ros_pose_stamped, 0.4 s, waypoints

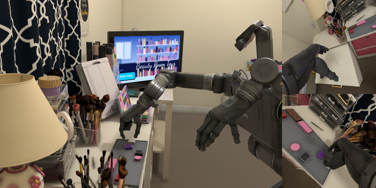R 604 -139 61, 0 0 -100, 100 -8 0, 21, tips 15 21 124, 15 72 126, 6 43 74, -10 40 66, -21 39 59. L 444 308 228, 0 0 -100, -100 0 0, 96, tips 15 12 123, 21 -106 124, 4 -106 125, -13 -107 122, -28 -104 102. Camera 837 956 568, -24 -93 -28, -97 24 3
right_pose: {position: {x: 0.6036, y: -0.1393, z: 0.0607}, orientation: {x: -0.736, y: -0.677, z: 0.001, w: 0.002}}
right_gripper: {position: 0.0213}
right_thumb: {thumb_x: 0.0149, thumb_y: 0.0215, thumb_z: 0.1244}
right_index: {index_x: 0.0153, index_y: 0.0722, index_z: 0.1258}
right_middle: {middle_x: 0.0065, middle_y: 0.0433, middle_z: 0.0739}
right_ring: {ring_x: -0.0096, ring_y: 0.0403, ring_z: 0.0657}
right_little: {little_x: -0.0214, little_y: 0.0387, little_z: 0.0594}
left_pose: {position: {x: 0.4440, y: 0.3079, z: 0.2276}, orientation: {x: 0.707, y: -0.707, z: 0.000, w: 0.001}}
left_gripper: {position: 0.0960}
left_thumb: {thumb_x: 0.0151, thumb_y: 0.0120, thumb_z: 0.1231}
left_index: {index_x: 0.0211, index_y: -0.1057, index_z: 0.1242}
left_middle: {middle_x: 0.0040, middle_y: -0.1062, middle_z: 0.1253}
left_ring: {ring_x: -0.0125, ring_y: -0.1069, ring_z: 0.1216}
left_little: {little_x: -0.0282, little_y: -0.1044, little_z: 0.1022}

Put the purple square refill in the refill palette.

right_pose: {position: {x: 0.6116, y: -0.1259, z: 0.0428}, orientation: {x: -0.735, y: -0.678, z: 0.001, w: 0.001}}
right_gripper: {position: 0.0217}
right_thumb: {thumb_x: 0.0150, thumb_y: 0.0210, thumb_z: 0.1244}
right_index: {index_x: 0.0145, index_y: 0.0727, index_z: 0.1257}
right_middle: {middle_x: 0.0061, middle_y: 0.0433, middle_z: 0.0739}
right_ring: {ring_x: -0.0097, ring_y: 0.0402, ring_z: 0.0655}
right_little: {little_x: -0.0212, little_y: 0.0388, little_z: 0.0594}
left_pose: {position: {x: 0.4438, y: 0.3077, z: 0.2275}, orientation: {x: 0.707, y: -0.707, z: 0.000, w: 0.001}}
